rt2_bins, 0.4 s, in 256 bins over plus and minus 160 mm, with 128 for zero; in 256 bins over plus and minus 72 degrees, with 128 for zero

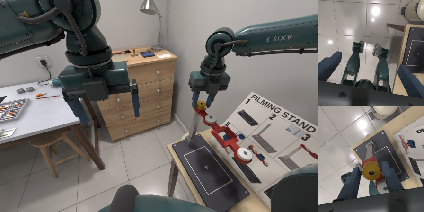R 424 -250 1049, 3 0 -100, -15 -99 0, 42. L 349 46 1126, 0 0 -100, 0 -100 0, 110. Base. Camera 112 -19 1337, 75 -17 -64, -22 -97 0

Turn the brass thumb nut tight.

0 128 128 128 125 128 210 157 128 128 128 128 128 128 0 128 128 128
